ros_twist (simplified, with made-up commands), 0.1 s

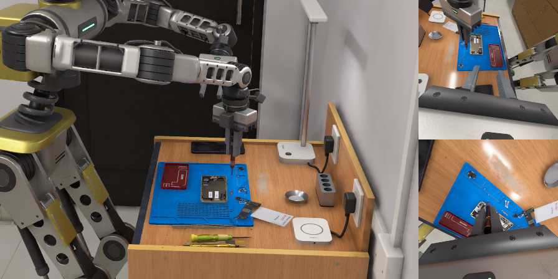R 484 60 91, 0 0 -100, 90 -43 0, 11. L 380 235 184, 0 -80 -60, -100 0 0, 40. Base. Camera 797 -1607 825, -20 90 -38, 97 23 3

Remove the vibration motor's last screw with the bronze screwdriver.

right_twist: {linear: {x: 0.014, y: 0.004, z: 0.000}, angular: {x: 0.00, y: 0.00, z: -1.88}}
right_gripper: {position: 0.000}
left_twist: {linear: {x: 0.000, y: 0.000, z: 0.000}, angular: {x: 0.00, y: 0.00, z: 0.00}}
left_gripper: {position: 0.040}
cmd_vel: {linear: {x: 0.000, y: 0.000}, angular: {z: 0.00}}
